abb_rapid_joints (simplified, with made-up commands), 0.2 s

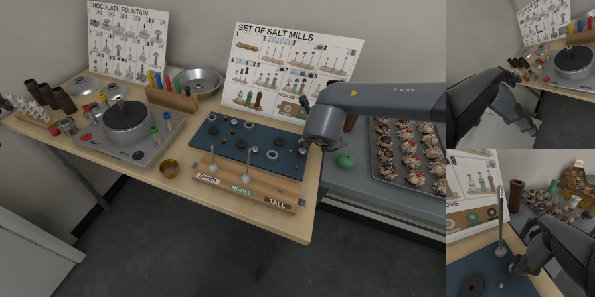R joints 87 75 -99 107 -125 74 -33, 575 -289 905, 38 14 -91, 22 -97 -5, 23, tips 17 19 107, 26 73 109, 6 44 75, -13 41 67. L joints 84 130 -78 117 -91 62 -141, 442 451 1108, 1 1 -100, -88 -47 -1, 96, tips 17 13 122, 29 -106 123, 6 -107 125, -18 -107 121. Torso joints 639. Base. Head 0 49. Camera 127 -1 1391, 66 0 -75, 0 -100 0
T_ROB_R: MoveAbsJ [86.7,74.9,-99.4,106.6,-125.2,74.2,-33.3], v10, fine, tool0;
T_ROB_R: g_MoveTo 22.8;
T_ROB_R: Set_thumb [17.5,19.5,107.5];
T_ROB_R: Set_index [26.4,73.4,108.6];
T_ROB_R: Set_middle [5.6,44.1,74.9];
T_ROB_R: Set_ring [-13.1,40.7,66.5];
T_ROB_L: MoveAbsJ [83.7,130.3,-77.9,117.2,-90.8,62.3,-140.9], v10, fine, tool0;
T_ROB_L: g_MoveTo 96.0;
T_ROB_L: Set_thumb [16.9,12.6,122.0];
T_ROB_L: Set_index [29.1,-106.0,123.5];
T_ROB_L: Set_middle [5.6,-106.9,124.6];
T_ROB_L: Set_ring [-18.0,-107.0,121.0];
Set_torso [638.7];
Set_base [0.0,0.0,0.0];
Set_head [0.0,48.8];

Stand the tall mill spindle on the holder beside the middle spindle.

T_ROB_R: MoveAbsJ [84.3,72.2,-97.9,103.5,-126.4,73.8,-33.2], v100, fine, tool0;
T_ROB_R: g_MoveTo 22.4;
T_ROB_R: Set_thumb [17.4,19.0,107.9];
T_ROB_R: Set_index [26.3,73.5,108.6];
T_ROB_R: Set_middle [5.6,44.1,75.0];
T_ROB_R: Set_ring [-13.2,40.6,66.1];
T_ROB_L: MoveAbsJ [83.6,130.5,-78.2,117.6,-90.9,62.0,-140.7], v10, fine, tool0;
Set_torso [641.2];
